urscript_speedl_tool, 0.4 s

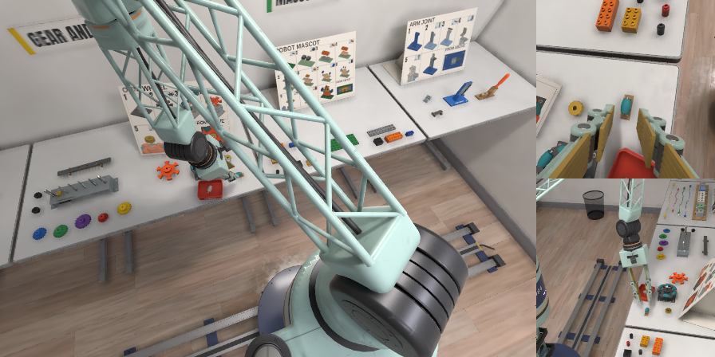R -149 836 518, 21 92 33, 37 24 -90, 36. Camera 919, 0 87 50, 100 0 0

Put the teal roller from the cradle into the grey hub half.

speedl(in_tool([0.014, -0.001, 0.019, 0.00, 0.01, 0.13]), a=5)
rq_move(202)
